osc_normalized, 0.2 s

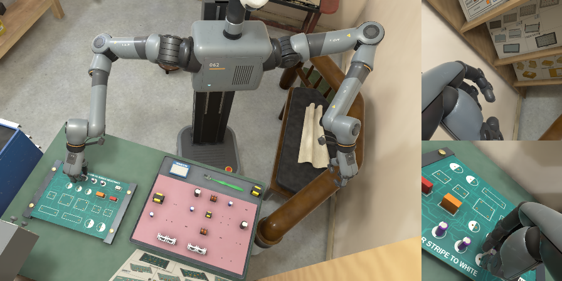R 381 -600 54, 0 0 -100, 93 -38 0, 2, tips 17 36 123, 24 55 124, 6 55 124, -13 42 57. L 511 378 183, 1 0 -100, -97 -26 -1, 11, tips 17 -28 107, 26 -65 109, 6 -44 75, -13 -40 66. Base. Camera 863 -225 1164, -48 13 -87, 11 99 8

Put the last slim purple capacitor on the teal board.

[-0.009, 0.005, -0.032, -0.081, 0.019, -0.014, 1.00, 0.000, 0.000, 0.000, 0.000, 0.000, 0.000, 0.000, 0.000, 0.000, 0.000, 0.000, 0.000, 0.000, 0.000, 0.000, 0.000, 0.000, 0.000, 0.78, 0.000, 0.000, 0.000, 0.000, 0.000, 0.000, 0.000, 0.000, 0.000, 0.000, 0.000, 0.000, 0.000, 0.000, 0.000]
